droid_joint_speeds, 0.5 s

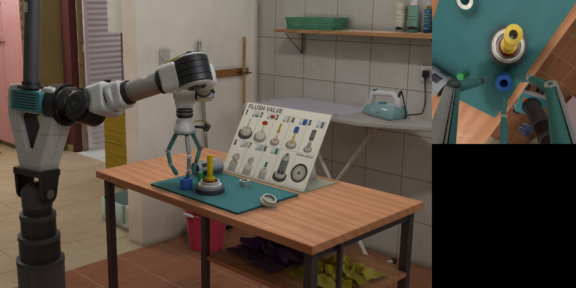R joints -15 112 11 121 -78 71 48, 394 -342 71, 1 0 -100, -97 23 -1, 56, tips 0 -35 199, 30 17 200, -30 17 200. Torso joints 277. Base. Camera -1396 -1639 671, 82 53 -22, 55 -84 0

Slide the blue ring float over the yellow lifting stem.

[-0.13, 0.03, 0.01, -0.03, -0.02, -0.09, 0.00, 0.84, 0.000, 0.019, 0.000, -0.018, -0.012, 0.000, 0.019, -0.012, 0.000, 0.000, 0.000, 0.000, 0.000]
